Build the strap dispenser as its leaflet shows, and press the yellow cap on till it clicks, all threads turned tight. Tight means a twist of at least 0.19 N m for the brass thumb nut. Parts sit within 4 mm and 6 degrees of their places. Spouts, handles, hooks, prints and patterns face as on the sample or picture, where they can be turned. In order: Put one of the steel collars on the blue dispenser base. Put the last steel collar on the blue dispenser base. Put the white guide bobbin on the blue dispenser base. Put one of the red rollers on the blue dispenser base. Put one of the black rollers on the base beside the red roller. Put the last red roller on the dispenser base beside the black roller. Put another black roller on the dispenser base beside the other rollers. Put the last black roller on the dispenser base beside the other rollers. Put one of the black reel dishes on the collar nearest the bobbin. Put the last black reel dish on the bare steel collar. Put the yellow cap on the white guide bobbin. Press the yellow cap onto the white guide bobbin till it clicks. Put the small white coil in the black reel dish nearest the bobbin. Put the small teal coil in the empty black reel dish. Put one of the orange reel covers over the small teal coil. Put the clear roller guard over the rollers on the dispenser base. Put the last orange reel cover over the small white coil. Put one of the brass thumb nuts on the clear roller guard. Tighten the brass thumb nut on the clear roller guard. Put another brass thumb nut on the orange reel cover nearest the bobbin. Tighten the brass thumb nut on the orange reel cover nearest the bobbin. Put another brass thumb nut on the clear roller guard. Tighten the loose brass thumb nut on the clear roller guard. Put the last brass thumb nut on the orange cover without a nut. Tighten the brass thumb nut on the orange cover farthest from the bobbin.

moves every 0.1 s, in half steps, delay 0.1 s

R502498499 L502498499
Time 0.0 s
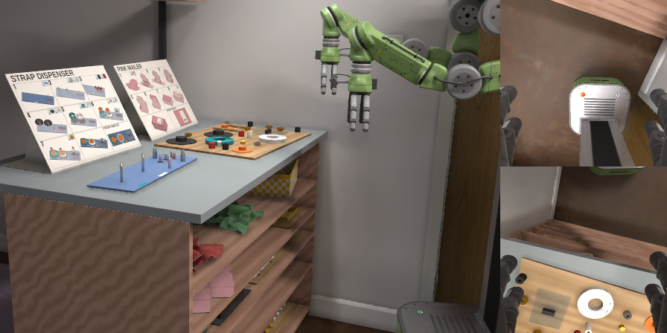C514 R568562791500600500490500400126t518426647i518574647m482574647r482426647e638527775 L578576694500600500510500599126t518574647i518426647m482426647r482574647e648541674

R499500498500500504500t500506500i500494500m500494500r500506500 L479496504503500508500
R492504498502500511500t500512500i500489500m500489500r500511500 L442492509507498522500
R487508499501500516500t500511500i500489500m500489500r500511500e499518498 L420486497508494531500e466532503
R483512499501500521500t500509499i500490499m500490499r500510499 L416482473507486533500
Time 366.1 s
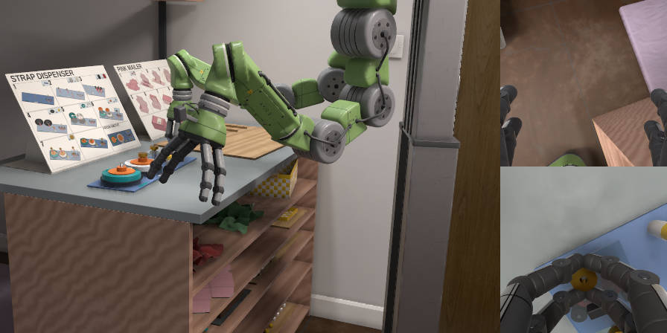C514 R446601701500600499418500443000t519494646i518506646m482507646r482496646e519562699 L467580524467591474425492566126t518574647i518426647m482426647r482574647e537567580

R501498502500606500500
R503498501500606500500
R501498502501606502500
R501498502501606502500
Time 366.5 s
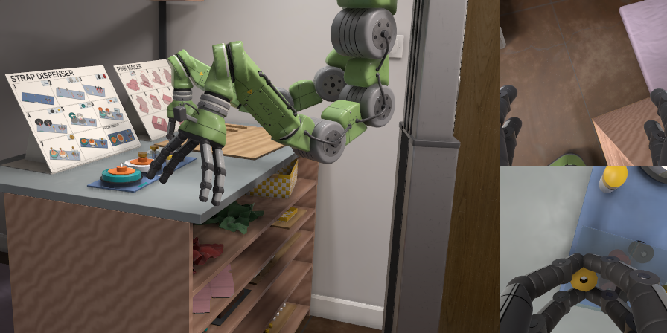C514 R446601701500600500402500520000t519494646i518506646m482507646r482496646e518566699 L467580524467591474425492566126t518574647i518426647m482426647r482574647e537567580

R501498502500606500500
R501498502500600500500t500506498i500492497m500491496r500508496
R501498502498576501500t500501499i500498499m500498499r500501499
R501498502498548501500t500496501i500504501m500504501r500495501
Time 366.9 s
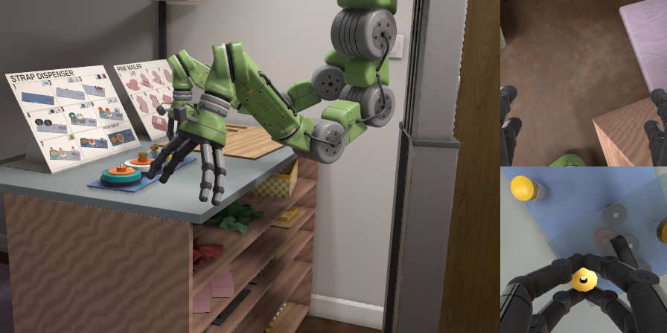C514 R446601701500600500443500582000t519494646i518506646m482507646r482495646e518567699 L467580524467591474425492566126t518574647i518426647m482426647r482574647e537567580

R503498501500522500500t499491500i500510500m500509500r500489500
R503498501t499491500i500510500m500508500r500487500
R503500501500500500500i500509501m500506500r500488500
Ri500504500r500495500
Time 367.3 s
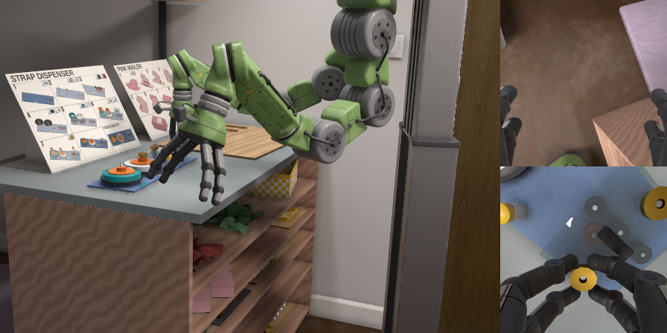C514 R446601701500600500456500590014t518485646i518515646m482515646r482484646e518566699 L467580524467591474425492566126t518574647i518426647m482426647r482574647e537567580

R503498501500498500500i500501500r500500501
R503498501500486500500r500502500
R504500502500466500500r500502500
R504500502500434500500
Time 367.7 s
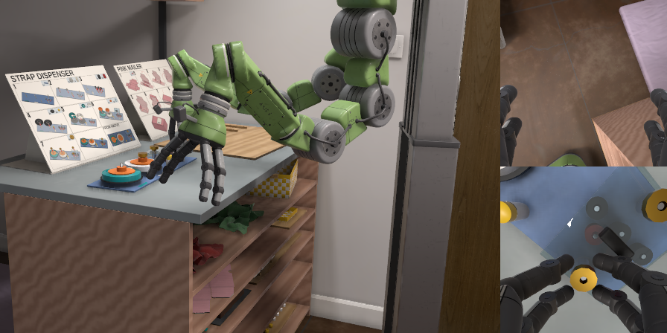C514 R446601700500600500449500586017t518483646i518517646m482516646r482482647e518566699 L467580524467591474425492566126t518574647i518426647m482426647r482574647e537567580

R504498502500406500500r500501500
R503498501500394500500
R501498502500390500500
R503500501499390498500
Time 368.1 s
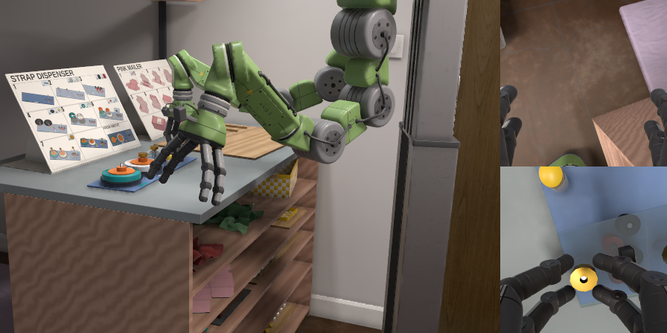C514 R446601701500600500405500533017t518483646i518517646m482516646r482483647e519564699 L467580524467591474425492566126t518574647i518426647m482426647r482574647e537567580

R503498501500392500500
R501498502500390500500
R501498502500390500500
R504500502500390500500
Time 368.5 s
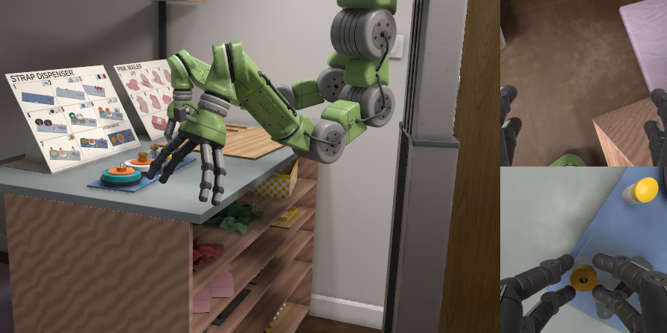C514 R446601701500600500413500451017t518483646i518517646m482516646r482483647e520560699 L467580524467591474425492566126t518574647i518426647m482426647r482574647e537567580

R503498501500392500500
R503498501500392500500
R503500501500390500500
R501498502500390500500
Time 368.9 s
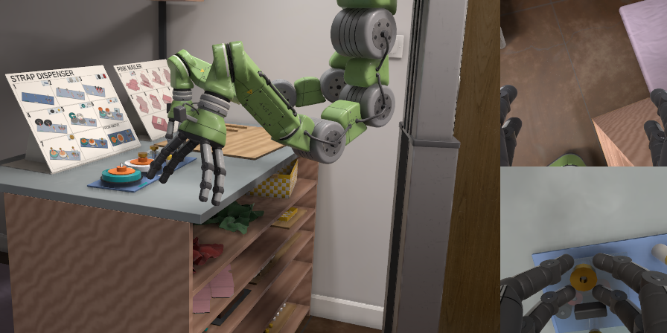C514 R446601701500600500477500403017t518483646i518517646m482516646r482483647e521557699 L467580524467591474425492566126t518574647i518426647m482426647r482574647e537567580

R501498502500390500500
R504500502500390500500
R503498501500392500500
R501498502500392500500
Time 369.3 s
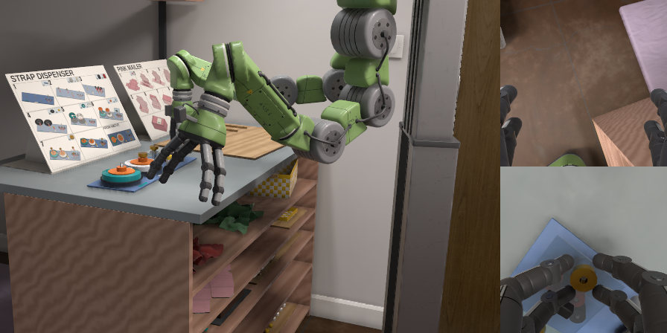C514 R446601701500600500557500418017t518483646i518517646m482516646r482483647e522553699 L467580524467591474425492566126t518574647i518426647m482426647r482574647e537567580

R503498501500390500500
R504500502500390500500
R503498501500390500500
R501498502500390500500
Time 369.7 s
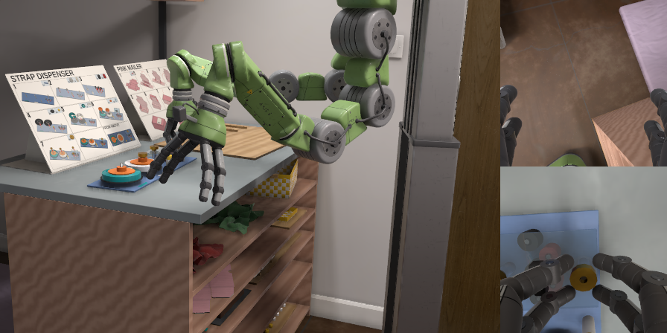C514 R446601701500600500599500486017t518483646i518517646m482516646r482483647e522550699 L467580524467591474425492566126t518574647i518426647m482426647r482574647e537567580

R503498501500390500500
R503498501498390501500
R503498501498392501500t500502500i500498500m500498500r500503500
R502500503500392500500t500504500i500496500m500496500r500505500
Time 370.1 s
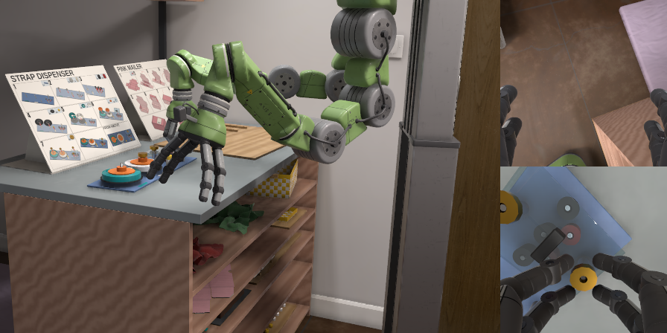C514 R446601700500600500577500564017t518483646i518517646m482516646r482483647e523546699 L467580524467591474425492566126t518574647i518426647m482426647r482574647e537567580

R501500502500398500500t500504500m500496500r500505500
R501498502500436500500t500504500i500496500m500495500r500505500e500498500
R503498501500486500500t500504500i500496500m500495500r500505500
R503498501500544500500t500504500i500496500m500495500r500505500
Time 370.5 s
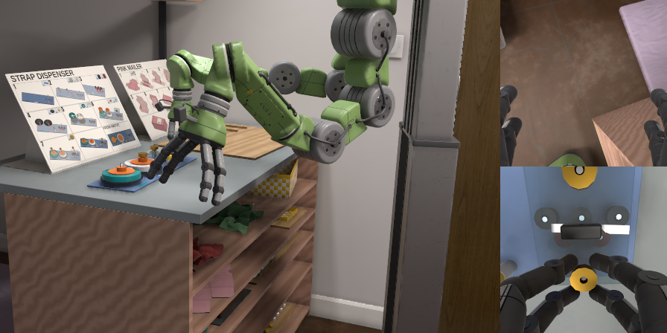C514 R446601701500600500528500596008t518489646i518512646m482512646r482489647e523545699 L467580524467591474425492566126t518574647i518426647m482426647r482574647e537568580

R501498502501588502500t500504500i500496500m500495500r500505500
R504500502501606502500t500504500i500496500m500498500r500505500
R504500502498610501500t500499500i500496500m500501500
R501500502498610501500i500495500m500501500e496510500
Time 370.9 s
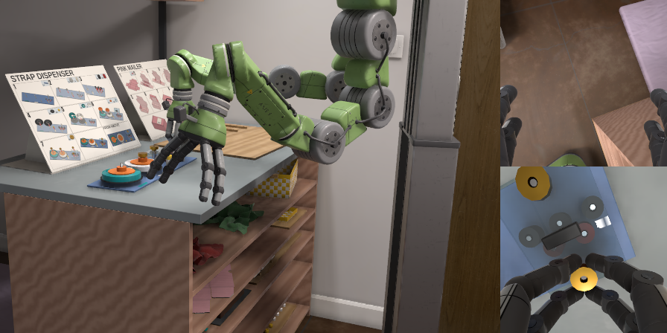C514 R446601701500600501580500560002t518491647i518509647m482509647r482493648e523549699 L467580524467591474425492566126t518574647i518426647m482426647r482574647e537567579

R501500502500610500500t500504499i500497499m500495498r500504498
R503500501500608500500t500508497i500493496m500489495r500508496
R501500502500610500500t500511495i500488494m500484493r500513493
R501500502500610500500i500488494r500515493
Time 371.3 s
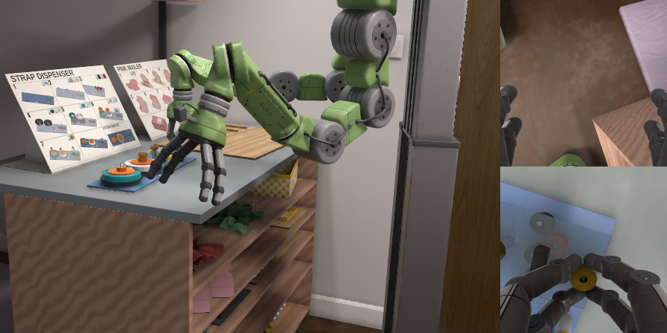C514 R446601701500600501598500481000t518493646i518507646m482507646r482495647e522552699 L467580524467591474425492566126t518574647i518426647m482426647r482574647e537567580

R503498501500610500500r500514493
R503498501500610500500
R503498501498610501500
R503498501498608501500
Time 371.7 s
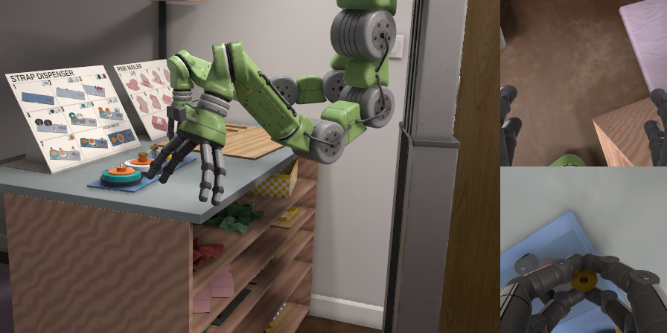C514 R446601701500600501551500414000t519494646i518506645m482507646r482495646e521556699 L467580524467591474425492566126t518574647i518426647m482426647r482574647e537567580

R503498501500608500500
R503498501500610500500
R503498501500610500500
R503498501500610500500
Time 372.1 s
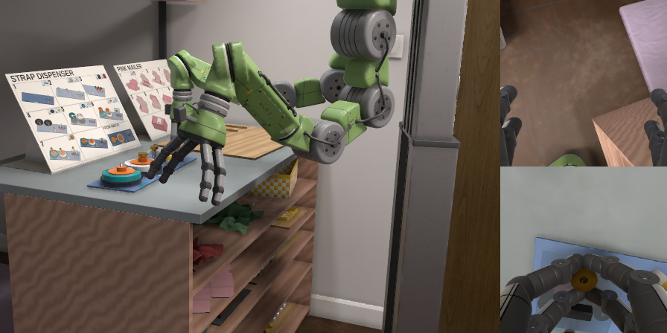C514 R446601701500600500471500404000t519494646i518506645m482507646r482495646e520560699 L467580524467591474425492566126t518574647i518426647m482426647r482574647e537567580

R503498501500610500500
R503498501498610501500e495502503
R503498501498608501500
R503498501500608500500
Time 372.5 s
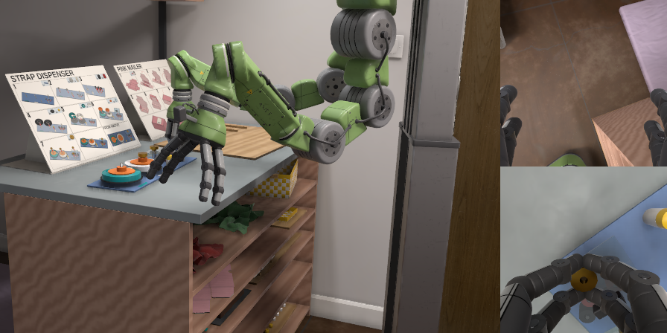C514 R446601701500600500410500457000t519494646i518506645m482507646r482495646e520562699 L467580524467591474425492566126t518574647i518426647m482426647r482574647e537567580

R501498502500610500500
R501498502500610500500
R503498501500610500500
R503498501500608500500
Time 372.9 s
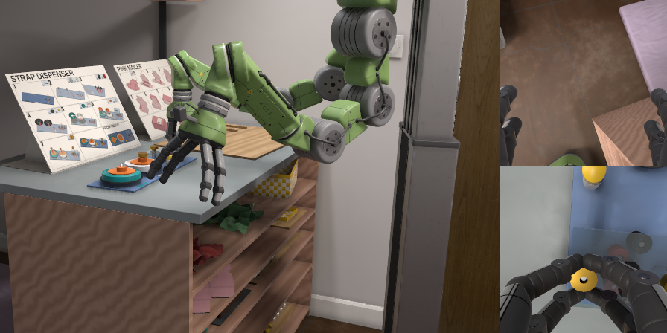C514 R446601701500600500407500538000t519494646i518506645m482507646r482495646e518565699 L467580524467591474425492566126t518574647i518426647m482426647r482574647e537567580

R501498502498604501500t500506498i500493497m500490496r500507496
R501498502499578503500t500501500i500499500m500497499r500500499
R503498501500548500500t500496500i500505501m500504500r500494500
R503498501500522500500t500490500i500510501m500509500r500490500
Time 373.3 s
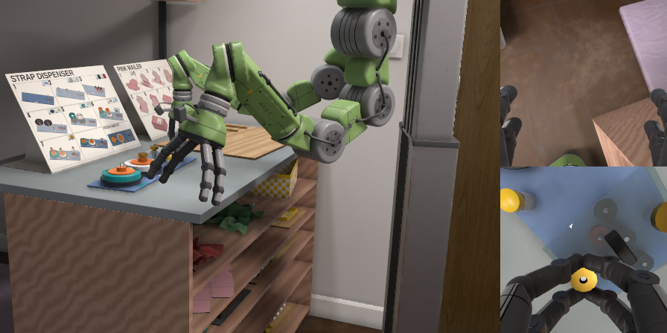C514 R446601701499600500451500587000t519493646i518506646m482507646r482494647e518567699 L467580524467591474425492566126t518574647i518426647m482426647r482574647e537567580

Rt500489500i500512501m500511500r500489500
Rt500493500i500511500r500490500
R504500502500500500500t500499500i500504500m500503500r500496500
Ri500499500r500500501
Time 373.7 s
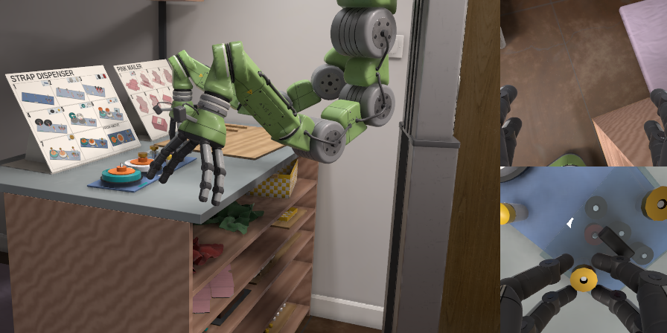C514 R446601701500600500456500590020t519482646i518518646m482517646r482482646e518567699 L467580524467591474425492566126t518574647i518426647m482426647r482574647e537567580

R503498501500498500500r500501500
R501496502500486500500r500501500
R502496503500466500500
R504498502500434500500
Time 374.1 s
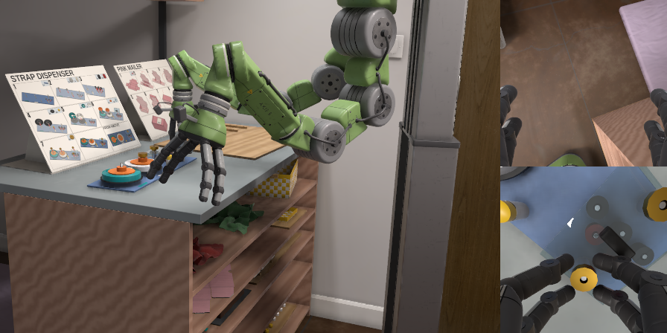C514 R446601701500600500449500586017t519484646i518517646m482517646r482483647e518566699 L467580524467591474425492566126t518574647i518426647m482426647r482574647e537567580

R504498502500406500500
R503498501500394500500
R503498501500390500500
R503498501500390500500
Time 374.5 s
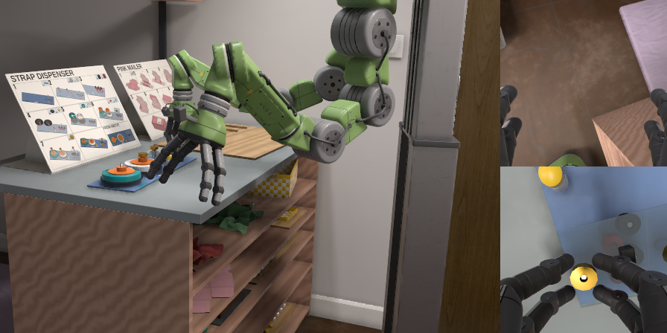C514 R446601701500600500406500533017t519484646i518516646m482517646r482483647e519564699 L467580524467591474425492566126t518574647i518426647m482426647r482574647e537567580

R501498502500390500500
R501500502500392500500
R503498501500392500500
R503498501500390500500
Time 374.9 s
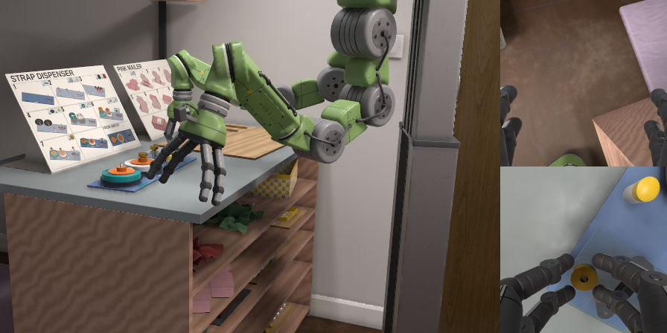C514 R446601701500600500412500452017t519484646i518516646m482517646r482483647e520561699 L467580524467591474425492566126t518574647i518426647m482426647r482574647e537567580

R503500501500390500500
R502498503500392500500
R502498503500392500500
R503498501500390500500
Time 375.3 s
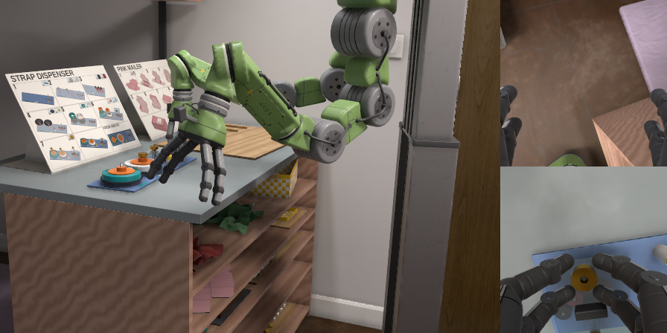C514 R446601701500600500476500403017t519484646i518516646m482517646r482483647e521557699 L467580524467591474425492566126t518574647i518426647m482426647r482574647e537567580

R503500501500390500500
R503500501500390500500
R501498502500390500500
R501498502500392500500
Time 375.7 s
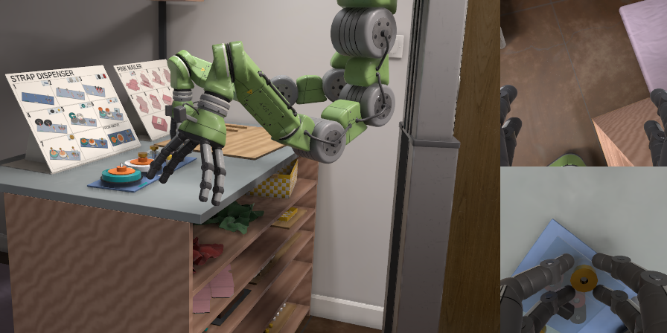C514 R446601701500600500556500417017t519484646i518516646m482517646r482483647e522554699 L467580524467591474425492566126t518574647i518426647m482426647r482574647e537567580

R503498501498390501500
R503498501498390501500
R504498502501392502500
R503498501501390502500
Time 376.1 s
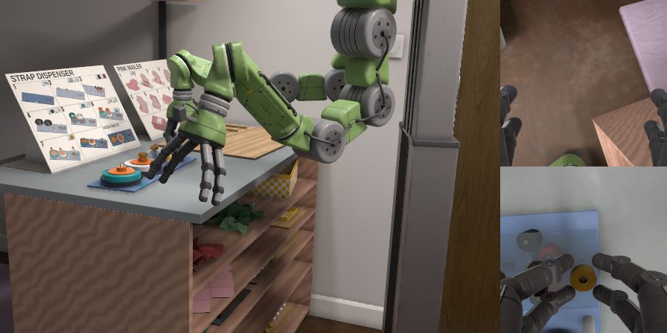C514 R446601701500600500599500486017t519484646i518516646m482517646r482483647e523550699 L467580524467591474425492566126t518574647i518426647m482426647r482574647e537567580

R503500501500390500500
R501500502500392500500
R501498502500392500500t500502500i500498500m500498500r500503500
R501498502500390500500t500504500i500495500m500496500r500505500
